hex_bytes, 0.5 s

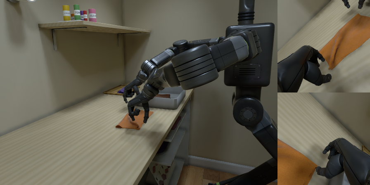R -50 334 1150, 1 100 -4, -97 2 25, 28, tips 15 17 124, 15 77 125, 6 43 74, -10 40 66, -22 39 60. L -6 337 869, 2 100 3, 88 0 -47, 27, tips 15 -17 125, 15 -76 125, 6 -43 74, -10 -40 66, -21 -39 59. Base. Camera 1191, 0 24 97, 100 2 0

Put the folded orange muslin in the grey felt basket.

85B7F077A7F67E84AEB6880080080080080080080080080080080080080080080087A79B77E82B787B33B75800800800800800800800800800800800800800800800800800800
